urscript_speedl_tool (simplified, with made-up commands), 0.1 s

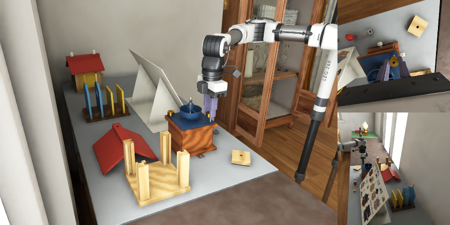R 142 379 820, 0 100 1, 41 0 -91, 24. Base. Camera 1288, 0 42 91, 100 0 0

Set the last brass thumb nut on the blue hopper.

speedl(in_tool([0.005, 0.000, 0.037, 0.00, 0.00, 0.00]), a=5)
rq_move(254)
set_base([0.000, 0.000, 0.00])
